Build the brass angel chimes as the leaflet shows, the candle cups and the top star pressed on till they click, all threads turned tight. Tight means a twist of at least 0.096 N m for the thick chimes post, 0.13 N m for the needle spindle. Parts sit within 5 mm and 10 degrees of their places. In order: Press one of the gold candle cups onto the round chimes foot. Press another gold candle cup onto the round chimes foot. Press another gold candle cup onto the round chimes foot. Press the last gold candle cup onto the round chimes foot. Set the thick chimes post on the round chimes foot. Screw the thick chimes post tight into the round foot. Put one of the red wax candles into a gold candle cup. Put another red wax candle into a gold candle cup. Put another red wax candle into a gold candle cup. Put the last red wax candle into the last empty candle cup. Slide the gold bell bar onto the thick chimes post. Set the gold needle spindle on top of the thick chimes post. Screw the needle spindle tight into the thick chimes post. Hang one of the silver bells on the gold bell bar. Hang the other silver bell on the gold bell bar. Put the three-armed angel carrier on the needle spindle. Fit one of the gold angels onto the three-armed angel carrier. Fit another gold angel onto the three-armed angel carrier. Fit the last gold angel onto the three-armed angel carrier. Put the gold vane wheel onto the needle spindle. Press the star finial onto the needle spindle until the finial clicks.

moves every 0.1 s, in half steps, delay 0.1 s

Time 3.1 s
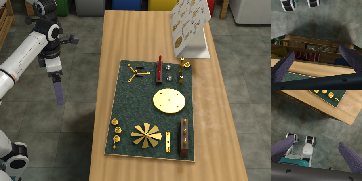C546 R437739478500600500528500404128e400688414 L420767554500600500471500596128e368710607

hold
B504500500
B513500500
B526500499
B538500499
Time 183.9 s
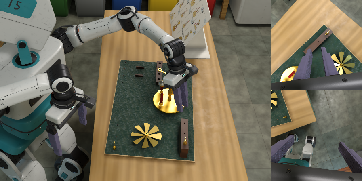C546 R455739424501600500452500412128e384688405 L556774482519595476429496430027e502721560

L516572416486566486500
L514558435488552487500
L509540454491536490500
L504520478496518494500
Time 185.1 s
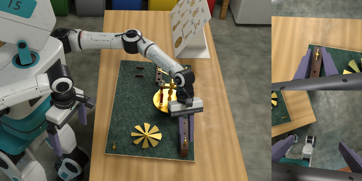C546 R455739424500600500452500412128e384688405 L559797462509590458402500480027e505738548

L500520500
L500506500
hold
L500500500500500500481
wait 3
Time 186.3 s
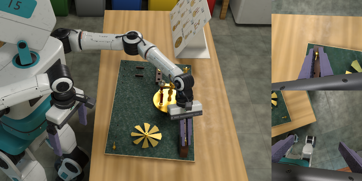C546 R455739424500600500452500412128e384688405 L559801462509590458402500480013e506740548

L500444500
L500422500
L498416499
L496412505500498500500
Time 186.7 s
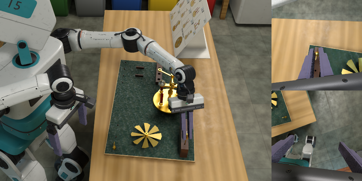C546 R455739424500600500452500412128e384688405 L559788462509590458402500480013e505736547

L490412515501492503500
L475426544504474506500e492446544
L456444571510456508500
L443464596510444508500
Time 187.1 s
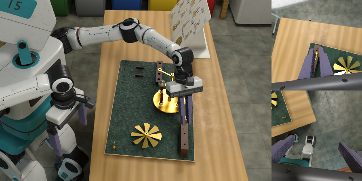C546 R455739424500600500452500412128e384688405 L556771468513591462406499466013e503725551

L438476607510438508500
L443482613509434505500
L448480615507432503500
L459480619506430500500
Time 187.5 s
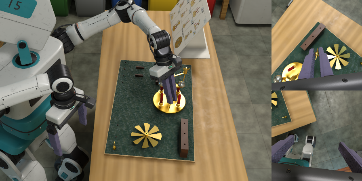C546 R455739424500600500452500412128e384688405 L543765491525594476432499427013e499716573

L470480625504430500500
L481480630505430498500e463488569
L489480631503432497500e465494564
L497478627501434492500e467504560
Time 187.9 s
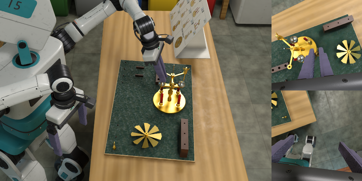C546 R455739424500600500452500412128e384688405 L538760519535594493477502403013e491713591

L501480622500438489500
L502484597500450489500
L502488569501466492500
L501494537501482496500
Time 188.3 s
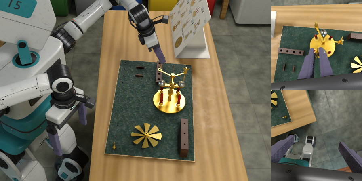C546 R455739424500600500452500412128e384688405 L538756542541591507517500402013e485716603

hold
L502500501
hold
L500502500
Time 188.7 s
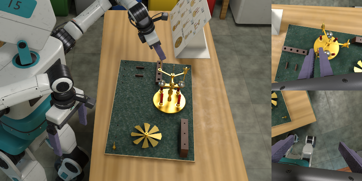C546 R455739424500600500452500412128e384688405 L538756545542590510522500403013e484717605

L500510500
L498520499
L498524499
L500526500
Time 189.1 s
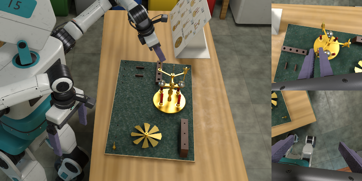C546 R455739424501600500452500412128e384688405 L538759545542590510522500403013e484718606

L500528500
L500532500
L500536500
L500536500
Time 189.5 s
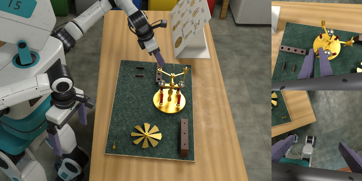C546 R455739424501600500452500412128e384688405 L538765545542590510522500403013e485720607

L501534498
L500530500e499504504
L500518500
hold
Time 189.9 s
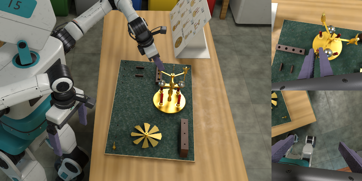C546 R455739424500600500452500412128e384688405 L538772544542590510522501402013e485723608

hold
hold
hold
L503500499500500500513
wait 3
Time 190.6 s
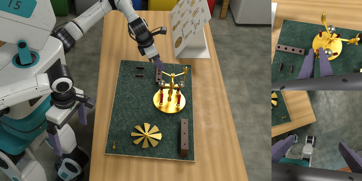C546 R455739424501600500452500412128e384688405 L538773544541590510522501403013e485722608

hold
hold
L500496500
L500476500
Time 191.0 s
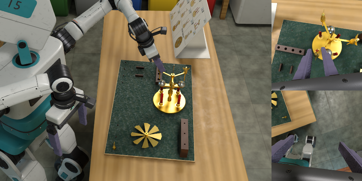C546 R455739424500600500452500412128e384688405 L538773544542590510522500402026e485722608

L498454495500502500500
L490458469500508504500
L486476441502514507500
L480512416503520510500
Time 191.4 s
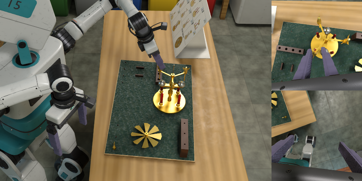C546 R455739424501600500452500412128e384688405 L537765540540591508518501402026e485719605

L477542402502524511500e530476437
L475556397501526513500e532484433
L475558397500528513500e533494429
L475558397500528513500e532500427
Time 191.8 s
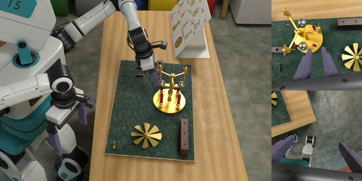C546 R455739424500600500452500412128e384688405 L532773519533594504500504400026e492714591

L475556397500526513500e529504423
L476556395498526510500e527510423
L475556397496528509500e525516422
L477556402496526509500
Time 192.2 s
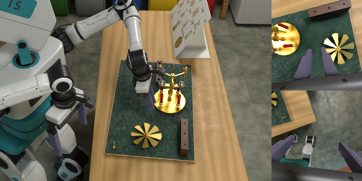C546 R455739424500600500452500412128e384688405 L526784499526597499482504402026e498714574

L480556411496524509500
L486552439496516505500
L494544470497508501500
L499526491
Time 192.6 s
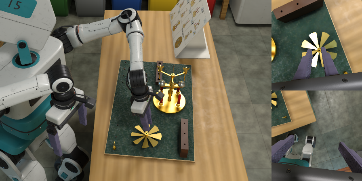C546 R455739424500600500452500412128e384688405 L522798480519598494466501406026e502720559

L499510497
hold
hold
hold
hold
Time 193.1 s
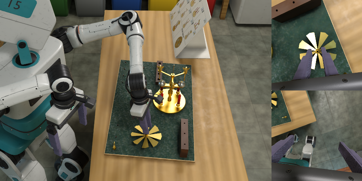C546 R455739424501600500452500412128e384688405 L521800479519598494465501406026e502721558

L500516500
L498534499499502502500
L498540499
L500532500500500500500
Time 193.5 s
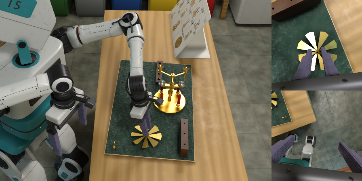C546 R455739424501600500452500412128e384688405 L521805479518598493464500407026e503723558

L500518500
hold
hold
L500498500500500500474
hold
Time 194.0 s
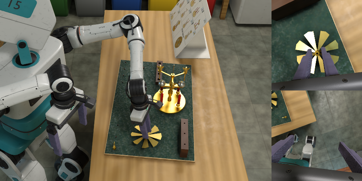C546 R455739424501600500452500412128e384688405 L521808479518598493464500407026e504725557

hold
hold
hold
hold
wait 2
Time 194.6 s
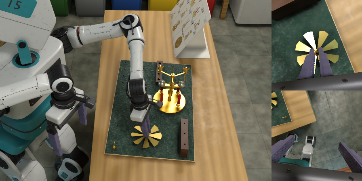C546 R455739424500600500452500412128e384688405 L521808479518598493464500407012e504725557

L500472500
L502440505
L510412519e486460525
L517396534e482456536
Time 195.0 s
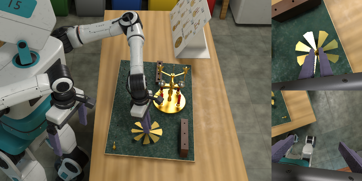C546 R455739424500600500452500412128e384688405 L522799480519598493464500407013e503723558

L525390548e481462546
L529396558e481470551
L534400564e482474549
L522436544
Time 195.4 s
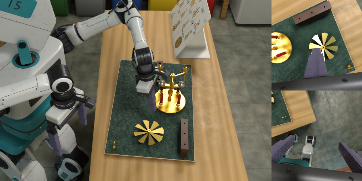C546 R455739424500600500452500412128e384688405 L528776491519598493464500407000e499714568

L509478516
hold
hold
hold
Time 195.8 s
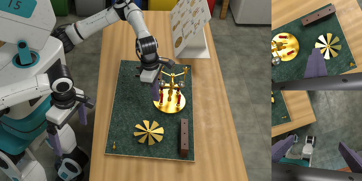C546 R455739424500600500452500412128e384688405 L530770495518598493464500407000e498712572

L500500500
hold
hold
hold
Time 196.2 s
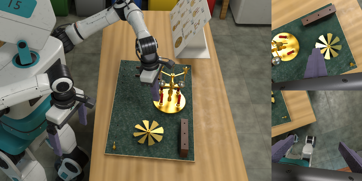C546 R455739424500600500452500412128e384688405 L530770495518598493464500407000e498712572

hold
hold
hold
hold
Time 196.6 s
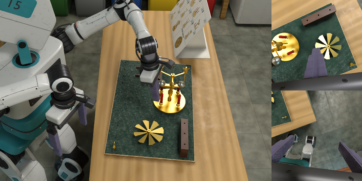C546 R455739424500600500452500412128e384688405 L530770495518598493464500407000e498712572

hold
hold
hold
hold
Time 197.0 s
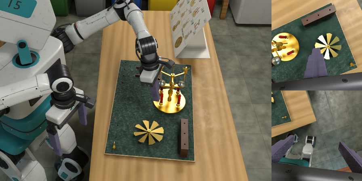C546 R455739424500600500452500412128e384688405 L530770495518598493464500407000e498712572

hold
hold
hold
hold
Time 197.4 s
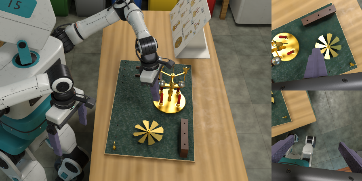C546 R455739424500600500452500412128e384688405 L530770495518598493464500407000e498712572

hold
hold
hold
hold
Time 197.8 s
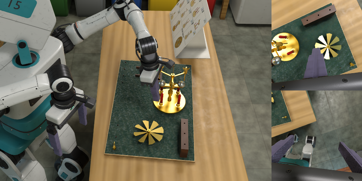C546 R455739424500600500452500412128e384688405 L530770495518598493464500407000e498712572

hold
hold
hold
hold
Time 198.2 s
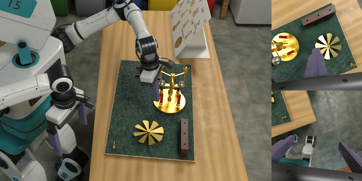C546 R455739424500600500452500412128e384688405 L530770495518598493464500407000e498712572

hold
L496520492500504500527
L491544484500510500500
L486568474500516500500
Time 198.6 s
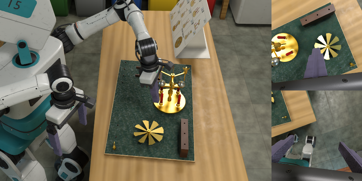C546 R455739424501600500452500412128e384688405 L529773494518598493462500407000e498713571

L485584467500520500500
L482592463500520500500
L483586466500520500500
L486568474498516499500
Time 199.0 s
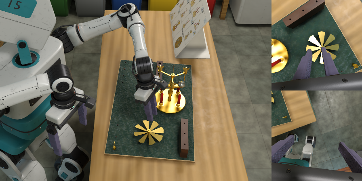C546 R455739424500600500452500412128e384688405 L526791487517598491450501414027e501719568

L490546481498510499500
L493524489500506500500
hold
hold
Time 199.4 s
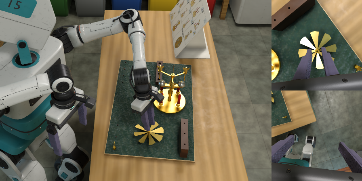C546 R455739424501600500452500412128e384688405 L524800483517598490444501417027e503724564

hold
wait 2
L502498501
hold
hold
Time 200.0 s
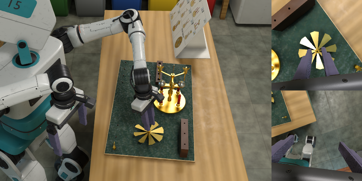C546 R455739424500600500452500412128e384688405 L524800483517598489444501417027e503724564

hold
L499518502497500501500e500500500
L499536502e502508501
L500540500e505516498
L500532500
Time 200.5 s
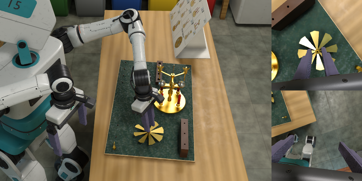C546 R455739424501600500452500412128e384688405 L524803484516598488444499417027e503725565

L500518500
hold
hold
L500500500500500500473
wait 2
